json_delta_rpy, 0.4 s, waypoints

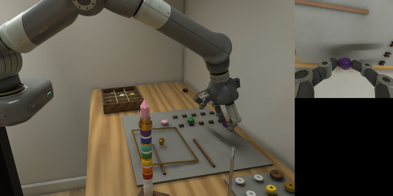R 810 34 99, 24 16 -96, -29 95 9, 27, tips 0 -26 176, 30 126 156, 0 25 176, -30 126 156. Base. Camera 555 -752 486, -3 94 -35, 100 2 -3

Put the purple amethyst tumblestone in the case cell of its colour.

{"arm": {"position": {"x": -86.9, "y": 122.4, "z": 5.5}, "rotation": {"roll": 0.2, "pitch": 0.5, "yaw": 9.2}, "grip": 0.08, "thumb": {"thumb_x": 0.0, "thumb_y": 7.8, "thumb_z": -2.4}, "index": {"index_x": 0.0, "index_y": -0.4, "index_z": 0.4}, "middle": {"middle_x": 0.0, "middle_y": -9.8, "middle_z": -3.2}, "ring": {"ring_x": 0.0, "ring_y": -0.4, "ring_z": 0.4}}}
